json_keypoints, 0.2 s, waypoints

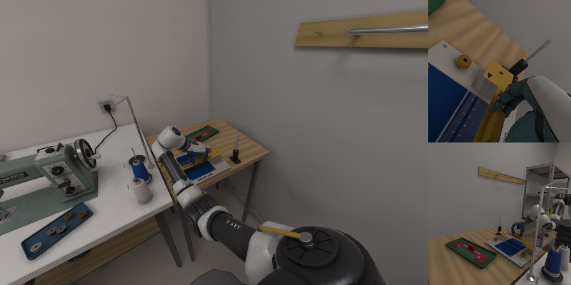R 551 -334 72, -1 -8 -100, -8 -99 8, 43, tips 15 15 124, 24 73 125, 6 73 125, -10 43 55, -22 42 50. Base. Head -38 35. Camera 63 -58 566, 65 -50 -58, -61 -79 0
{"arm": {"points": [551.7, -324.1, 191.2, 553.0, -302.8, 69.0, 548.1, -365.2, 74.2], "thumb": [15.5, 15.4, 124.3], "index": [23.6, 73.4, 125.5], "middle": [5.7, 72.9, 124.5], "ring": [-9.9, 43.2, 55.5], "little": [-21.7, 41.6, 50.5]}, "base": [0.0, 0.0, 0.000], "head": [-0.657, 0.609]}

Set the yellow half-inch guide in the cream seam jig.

{"arm": {"points": [546.6, -323.7, 181.4, 549.9, -307.6, 60.1, 546.4, -355.7, 63.3], "thumb": [16.0, 33.5, 121.2], "index": [22.8, 65.6, 123.9], "middle": [5.6, 63.5, 121.4], "ring": [-10.3, 42.6, 55.7], "little": [-21.0, 40.7, 51.0]}, "base": [0.0, -0.1, 0.000]}
